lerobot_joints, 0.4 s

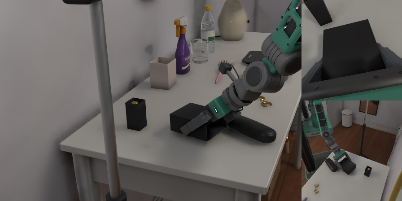R joints 87 11 52 91 -20 -18 -25, 202 -549 33, 36 -65 -67, -87 -49 0, 100. Torso joints 499. Camera 642 393 547, -28 -88 -39, -94 33 -5
{"j1.pos": 86.9, "j2.pos": 10.7, "j3.pos": 52.4, "j4.pos": 90.5, "j5.pos": -20.1, "j6.pos": -17.6, "j7.pos": -24.6, "grip.pos": 91, "t1.pos": 498.6}

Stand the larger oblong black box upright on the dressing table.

{"j1.pos": 84.2, "j2.pos": 11.2, "j3.pos": 45.2, "j4.pos": 87.2, "j5.pos": -15.9, "j6.pos": 4.0, "j7.pos": -22.8, "grip.pos": 88, "t1.pos": 498.5}
